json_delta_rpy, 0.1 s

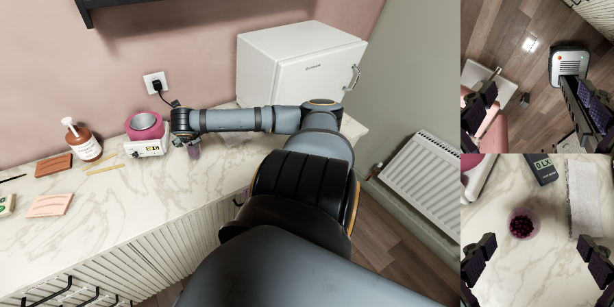R 451 -499 971, 31 -52 -79, -60 -76 26, 106. L 402 337 1172, 0 0 -100, 0 -100 0, 106. Camera 89 -71 1490, 31 -59 -75, -89 -46 0

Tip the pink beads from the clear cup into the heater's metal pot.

{"right": {"position": {"x": -1.1, "y": 5.3, "z": -6.6}, "rotation": {"roll": -0.2, "pitch": -4.4, "yaw": -0.7}}, "left": {"position": {"x": -0.2, "y": 0.2, "z": 0.0}}}
